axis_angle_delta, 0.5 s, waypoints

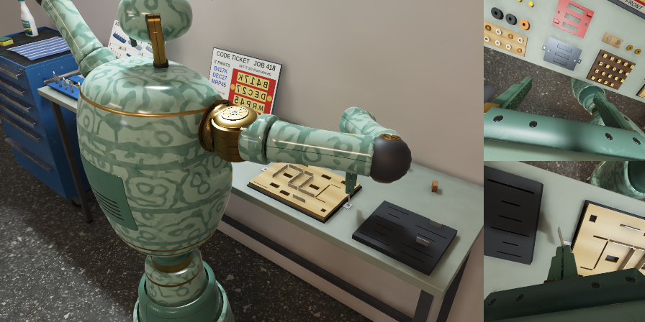R 387 -359 960, 0 -1 -100, -49 87 -1, 1. L 336 460 1234, 0 0 -100, 15 -99 0, 110. Base. Camera -529 -812 1692, 61 58 -54, 67 -74 -3

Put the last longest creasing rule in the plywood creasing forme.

right position: 1.7 9.1 -1.2; rotation: 0.02 0.00 -1.00 26.6; gripper: 0.0
left position: 0.0 0.0 0.0; rotation: -0.98 -0.19 0.01 0.1
base: 0.0 0.0 0.0
